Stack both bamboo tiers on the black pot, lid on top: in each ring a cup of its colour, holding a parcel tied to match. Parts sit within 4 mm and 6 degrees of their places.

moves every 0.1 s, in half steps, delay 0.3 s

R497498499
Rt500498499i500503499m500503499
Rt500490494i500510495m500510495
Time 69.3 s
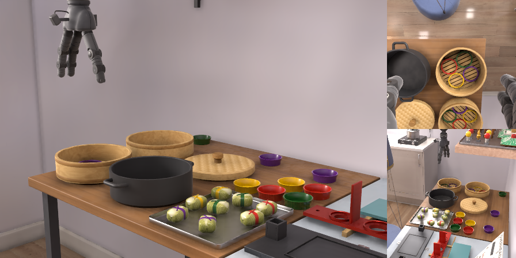C513 R425544603500600500433500575152t500408677i515590678m485590678e483430514

Rt500481487i500520488m500520488
Rt500476482i500524484m500524484
Rt500481485i500519486m500519486
Rt500491492i500510492m500510492
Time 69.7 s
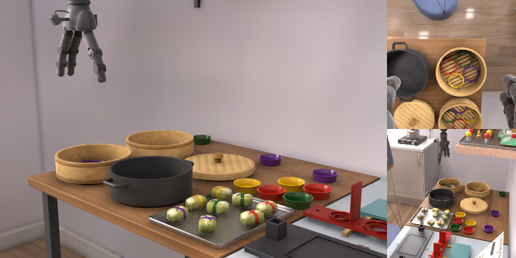C513 R425544603500600500433500575152t500398671i515600673m485600673e483430514

hold
hold
hold
B501503500
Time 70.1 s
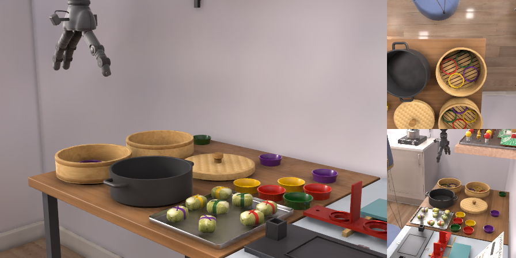C513 R425544603500600500433500575152t500381657i515618660m485618660e483430514

B504510499
B508520497
B512530495
B516539494
B519546493
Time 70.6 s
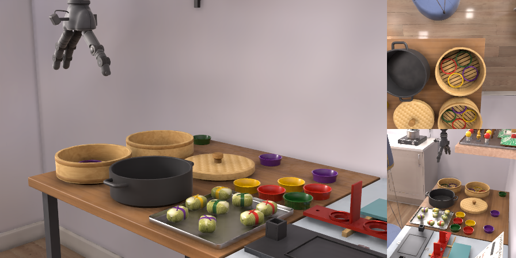C513 R424544605499600500434500575152t500381657i515618660m485618660e481430519

B522551493
B523556492
B524560492
R496498500 B525560492
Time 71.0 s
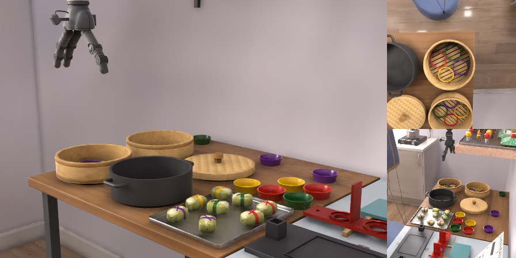C513 R420544623500600500435500576152t500381657i515618660m485618660e475431536

B525559492
B524557492
B522553492
B519547493
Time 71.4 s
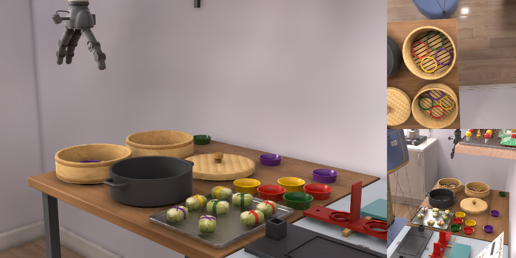C513 R415544648500600500437500578152t500381657i515618660m485618660e468430560

B516539494
B513530496
B509522497
B504512499
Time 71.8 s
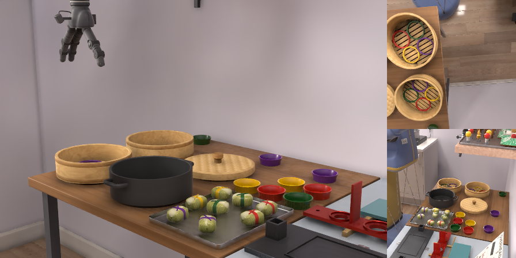C513 R411544671500600499439500579152t500381657i515618660m485618660e463430578

hold
hold
hold
hold
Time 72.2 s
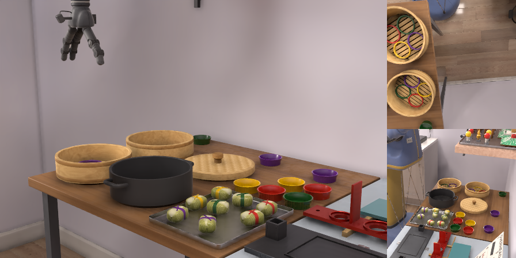C513 R410544677500600499439500579152t500381657i515618660m485618660e461430584

hold
hold
hold
hold
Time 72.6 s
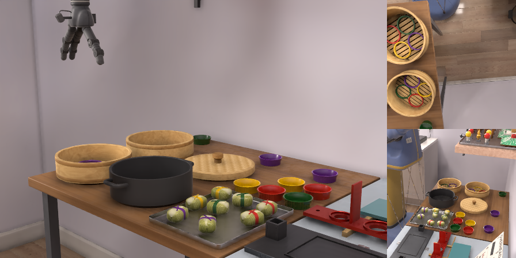C513 R410544677499600500439500580152t500381657i515618660m485618660e461430584

hold
hold
R504502491t500509508i500491506m500491506e498486489
R512508474t500512511i500487509m500487509e500472477
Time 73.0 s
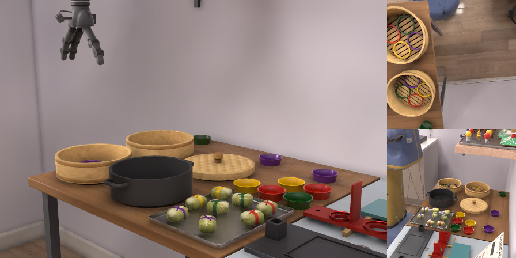C513 R410544676500600500439500580152t500381657i515618660m485618660e461430584

R527512451t500512510i500488508m500488508e522484459
R542520429t500513509i500491506m500491506e547504442
R553528413t500514509i500486509m500486509e561516427
R559532404t500512508i500487508m500487508e563518418
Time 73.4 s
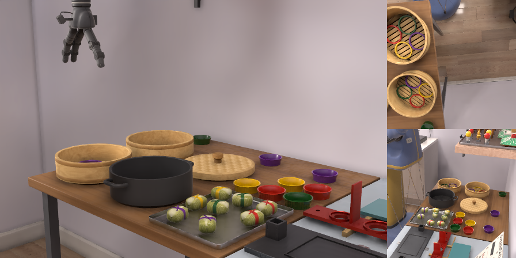C513 R414546671500600500439500580152t500392667i515607668m485607668e463426578

R558532403t500511504i500487506m500487506e560518413
R556532402t500510502i500487503m500487503e555520412
R556532402t500503500i500499500m500499500e552522411
R558532403499500498500t500507503i500494503m500494503e550524408
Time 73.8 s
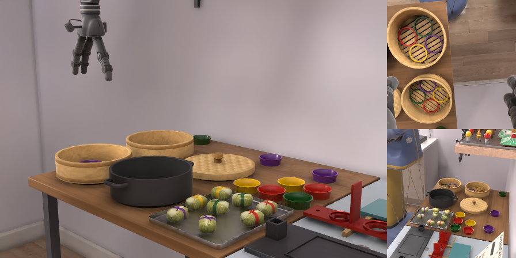C513 R425552653499600500439499580152t500406676i515594676m485594676e476429559

R560532402t500495500i500497500m500497500e545524404
R560532402t500502499e540526399
R558532403t500509502i500494502m500494502e535526398
R557532401t500501499i500501499m500501499e531528396
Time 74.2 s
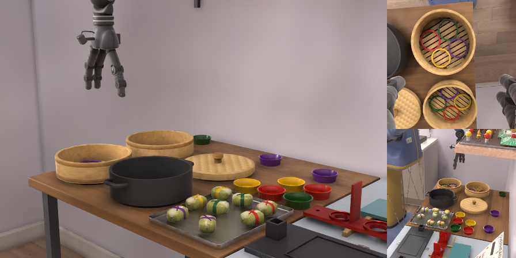C513 R440561627500600501439499579149t500413678i515584679m485584679e487434538

R557532401t500503501i500496501m500496501e529532392
R557532401t500511503i500490502m500490502e523534389
R560532402t500499499i500502499m500502499e517536388
R558530403e513544385
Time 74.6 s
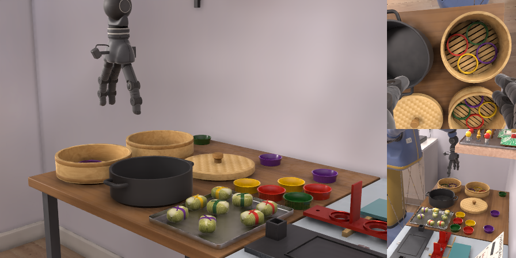C513 R452568608500600501439499579143t500416678i515582679m485582679e494440514

R552528411e512554391
R545526422e507548405
R531516447
R517508469
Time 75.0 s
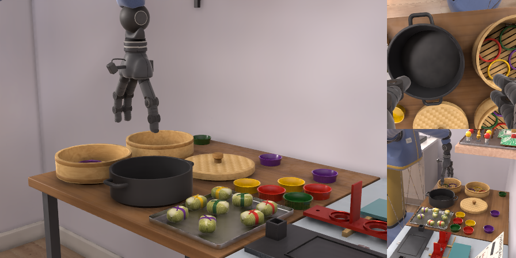C513 R467576584499600501439499579144t500416677i515582678m485582678e497449488

R506502487
hold
hold
hold
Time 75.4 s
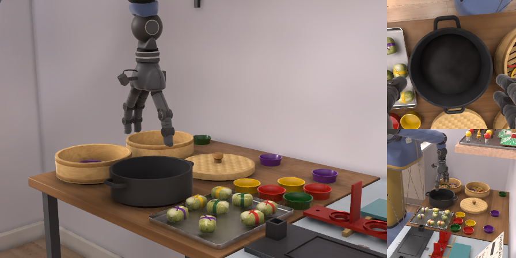C513 R472579575499600501439499579145t500415677i515583678m485583678e497453478

hold
hold
R495496503
hold
R496496500
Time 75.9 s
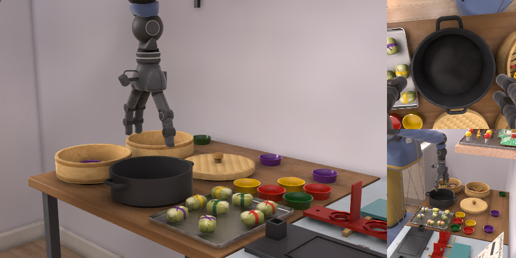C513 R472579575500600500439500580145t500415677i515583678m485583678e497453478

hold
hold
R498496508500496500500
R497496518500488500500
R496498537500476500500
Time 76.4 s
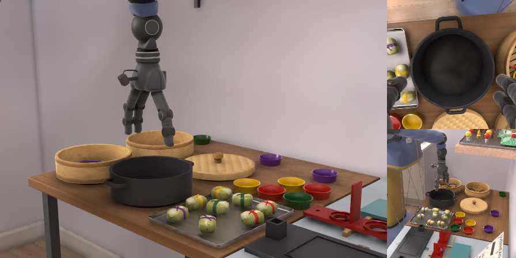C513 R471579575500600500439500579145t500415677i515583678m485583678e497453478

R497500558499464498500
R499500580499450498500e505486583
R499500596500438500500e502484594
R498502606500430500500e500490602
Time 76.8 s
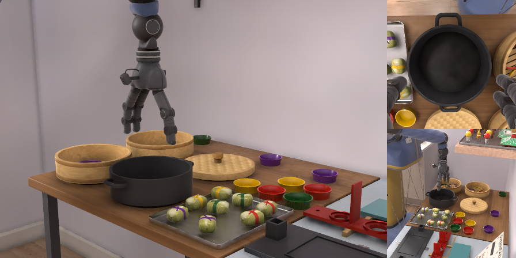C513 R471579583500600500426500567145t500415677i515583678m485583678e498452488

R497504609502426499500e495492605
R498506610502426499500
R498504610502426499500
R498508610502426499500e482498606
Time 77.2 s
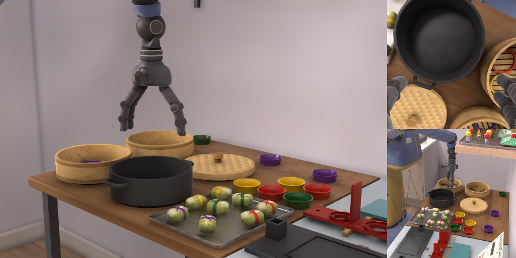C513 R472580603500600499404500528145t500415677i515583678m485583678e497448512

R496514611502426499500e477498607
R498520610502428499500e474506606
R497526609502428499500e472512605
R498534606503428498500e470518602
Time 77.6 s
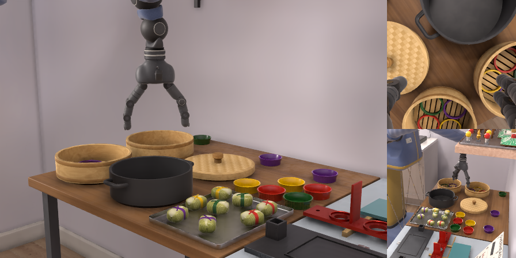C513 R472583628500600499404499471145t500415677i515583678m485583678e493447537

R498540599503432498500e467522597
R498538583502444499500
R499530566502456499500
R499520542502470499500
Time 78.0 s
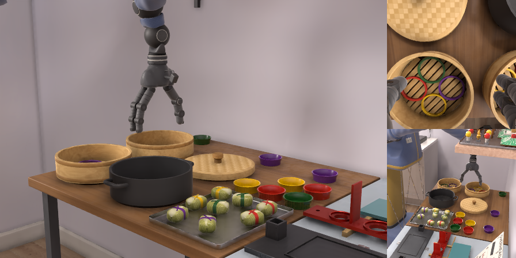C513 R472590652500600499434499425145t500415677i515583678m485583678e486449561

R498512524503482498500
hold
R498498501
R498498501500500500500
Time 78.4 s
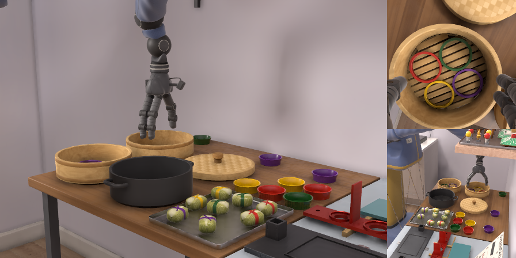C513 R473597665500600499460499408145t500415677i515583678m485583678e481452571

R498498501
hold
hold
hold
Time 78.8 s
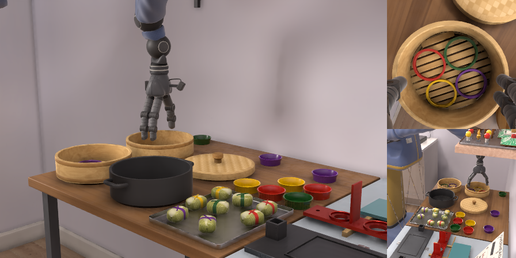C513 R472597666500600500462500408145t500415677i515583678m485583678e481453572

hold
R499498498
hold
hold
hold
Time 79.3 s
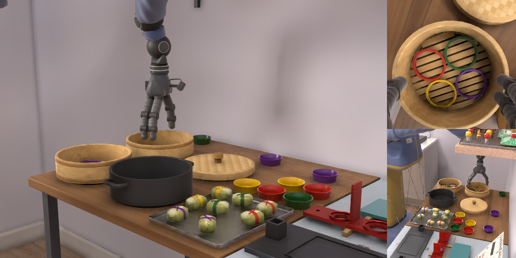C513 R473597665500600500462500408145t500415677i515583678m485583678e481453571

R493508504
R488520507
R490532506
R495540503t500496500i500504500m500504500e509544511
R498536501t500489497i500512497m500512497e511544507
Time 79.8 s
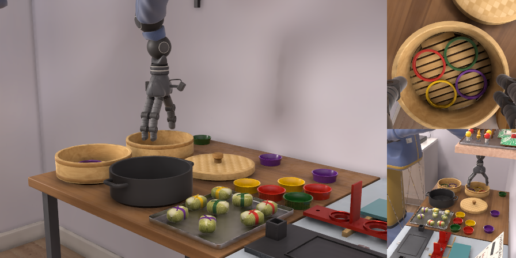C513 R472599666500600500462500408145t500415677i515583678m485583678e481454573

R500524500t500490497i500513496m500513496
R497512499t500491497
Rt500490495i500509496m500507497
Rt500489495i500510496m500508497
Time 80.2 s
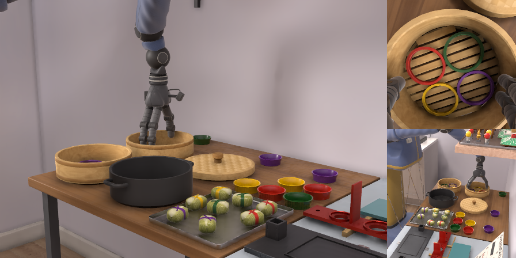C513 R472607666500600500462500408152t500409676i515590677m485590677e483461574

R496500500t500487493i500511495m500510496
Rt500486493i500513495m500511496
R496496500t500484492i500514494m500512495
R496484500t500484492i500515493m500513494
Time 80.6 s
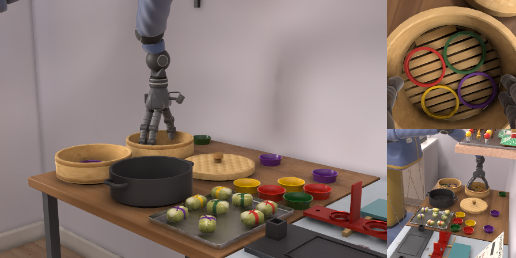C513 R472608666500600500462500408152t500410676i515591677m485592677e483462574

R497470499t500485492i500516492m500514493
R498444497500504500500i500517491m500514492
R498426489500510500500t500486493i500518491m500515492
R500428465500526500500t500487494i500518490m500515491
R501438443500546500500t500485494i500518490m500515492e521472441
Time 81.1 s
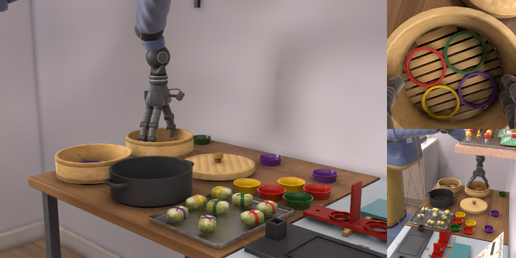C513 R472599666500600500459500409152t500412676i515593677m485594676e483458572

R503452424500560500500t500485494i500518490m500515492
R503462415498568501500t500485494i500518490m500514492
R501474408498570501500m500514492
R499480408498570501500i500517490e533506411
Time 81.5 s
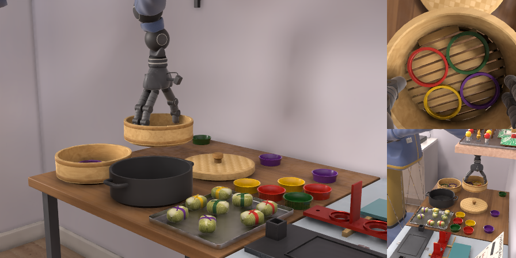C513 R472588655501600501433501426152t500415677i515596675m485597674e488451558

R497484404498572501500e529506411
R497486404498572501500e526510410
R497490404498570501500e525514409
R497494402498570501500i500517490e522516408
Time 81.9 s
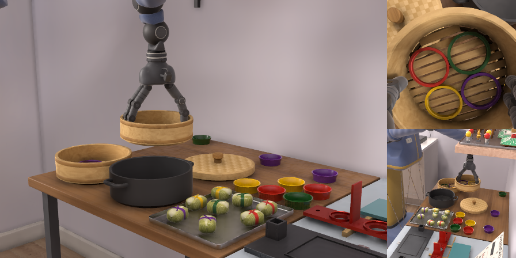C513 R473584631501600501402501479152t500416677i515597674m485598674e495451537

R497496404498568501500e518516408
R497496404498568501500e514516406
R495496405499568503500m500512494e510518403
R495498405499568503500e506518401
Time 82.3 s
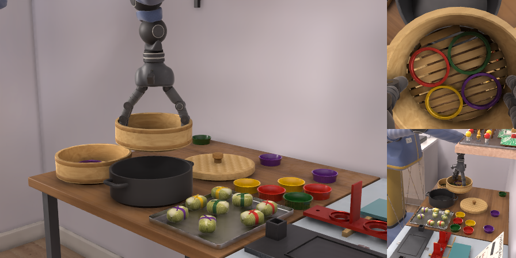C513 R472583609501600501405501532152t500416677i515597674m485598673e499454516

R495500405498568501500e503520403
R496498407498566501500m500511494e498520406
R495498421498556501500e497518416
R496498438498544501500e494514431
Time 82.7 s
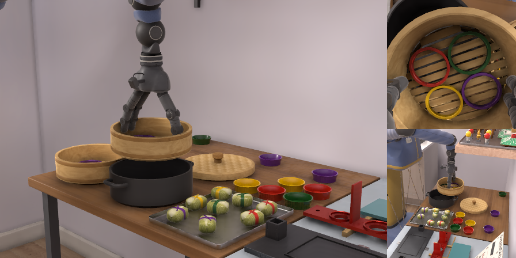C513 R472583588500600501435500576152t500417678i515598674m485598674e500457494

R496496458497530499500
R497496476499518498500
R498496492500508500500m500510494
hold
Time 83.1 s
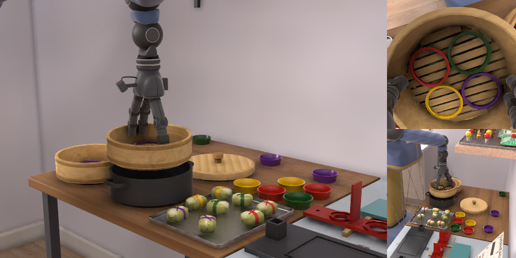C513 R472583576500600500460500592152t500417678i515598674m485598674e499460479

Rt500482493
hold
Rm500510495
Rt500483494
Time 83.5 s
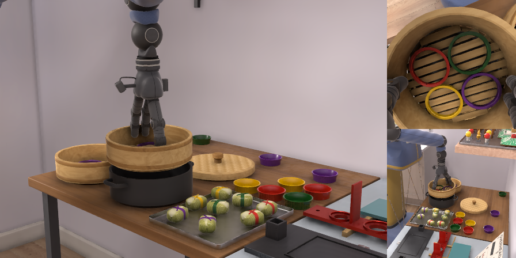C513 R472584575500600500463500593152t500417678i515597674m485598674e499460478

Rt500483493
Rt500482493
Rt500481492m500509495
Ri500516491
Rt500480491
Rt500479491
hold
Rt500479491m500509496
Rm500509495
Rt500479490
Rt500478490i500518490
hold
Rt500480491i500519489
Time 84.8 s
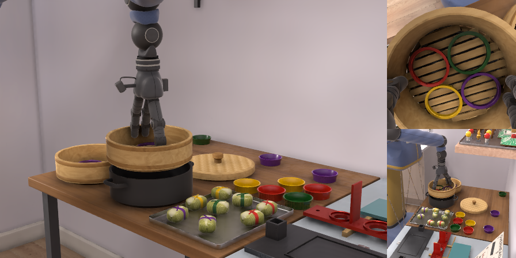C513 R472584575500600500463500593152t500416678i515596675m485597674e499460478

R497502499496500500500
R498510501492500498500i500520488
R499516503m500511494
R498518501496500500500
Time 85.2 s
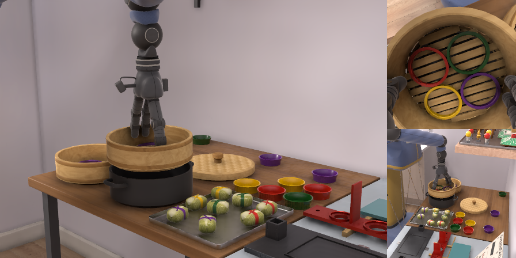C513 R472585575500600498463502593152t500415677i515596675m485596675e499460479

R496516498
R497512499i500521488m500511494
R498508501i500521487
R498506501
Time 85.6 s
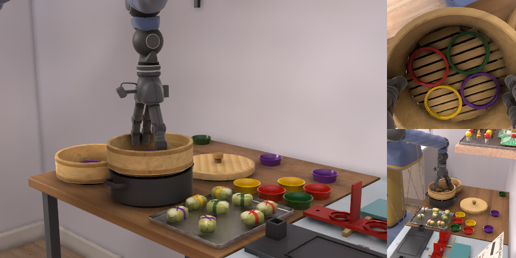C513 R472589575500600495463505593152t500415677i515596675m485597674e500462484

R497502499i500521487m500511494
hold
Ri500521487
Rt500479491
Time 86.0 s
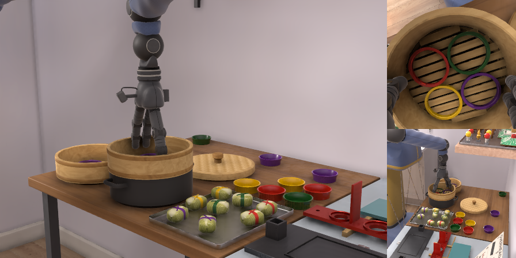C513 R472590575500600496463504593152t500416677i515597674m485597674e501464483

hold
Ri500522487
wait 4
Rt500478491
Rm500510495
Rt500477490
Rt500476489
hold
hold
Rt500475488i500522486
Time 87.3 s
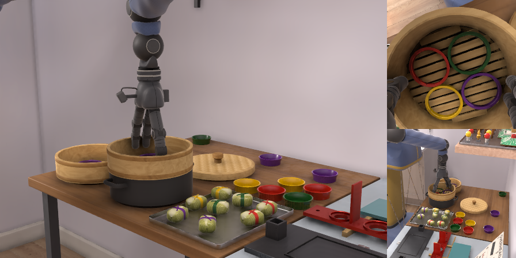C513 R472590575500600496463504593152t500416678i515597674m485598674e501463483

hold
Rt500474488
Rm500510495
Ri500523486
Rt500474487
hold
Ri500524486m500510494
Rt500474488
Rt500475489
Rt500484494i500513493m500504498
R497500502t500495499i500498501m500491503
R496500505t500497499i500495502m500489503
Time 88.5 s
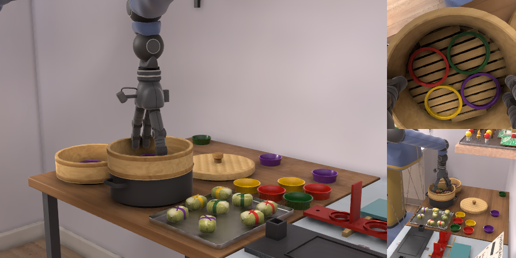C513 R472590575500600496463503593152t500415677i515596675m485597674e501464483

R496500505t500498499i500494502m500491503
R494498506m500495502
R494496506t500501500i500496501m500498501
Rt500507503i500493503m500493503
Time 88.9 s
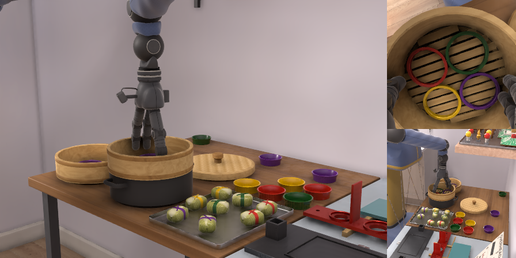C513 R472591575500600496463504593152t500412677i515591677m485587677e501464484

Rt500501500i500497500m500499500
Rt500503501i500497501m500497501
Rt500508502i500494502m500494501
Rt500497499i500500499m500502499
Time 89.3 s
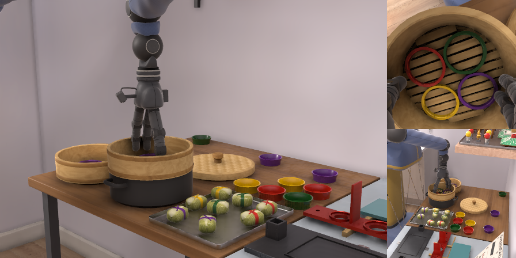C513 R471591576500600495463504593145t500416678i515585679m485583679e501463486

hold
hold
R497498502
Ri500501500
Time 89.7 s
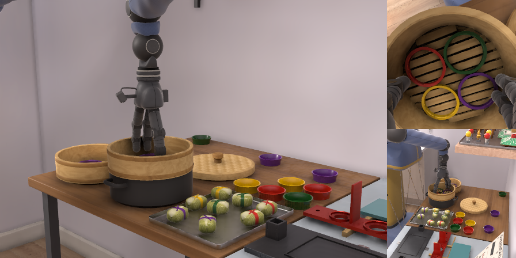C513 R471591576500600495463505593146t500415678i515584679m485583679e501463486

Rm500501500
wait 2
R496484500t500507500i500493500m500493500
R498466501t500512500i500488500m500488500e494482490
R507448508t500511500i500488500m500488500e491470489
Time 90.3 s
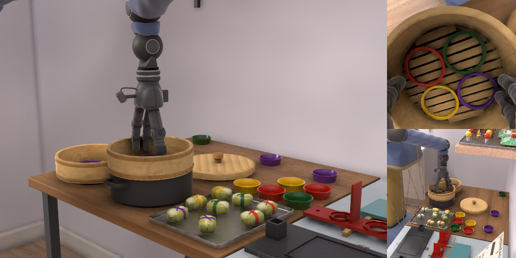C513 R471591576500600495463505593150t500413677i515586678m485586678e501463486

R522440517t500508500i500489500m500489500e491468489
R551450535502500499500t500505500i500488500m500489500e494480501
R578466554t500505500i500488500m500488500e500490519
R595486562t500506500i500488500m500489500e504500535
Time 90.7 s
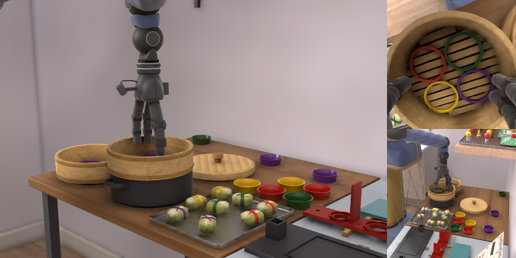C513 R474581578500600496463504593123t500426677i515572678m485571678e499457484

R600500566502502499500t500508500i500488500m500488500e507506543
R598512567t500509500i500488500m500488500e509514550
R596522568503504498500t500509500i500488500m500488500e510520559
R593530566503506498500t500509500i500488500m500488500e509524562
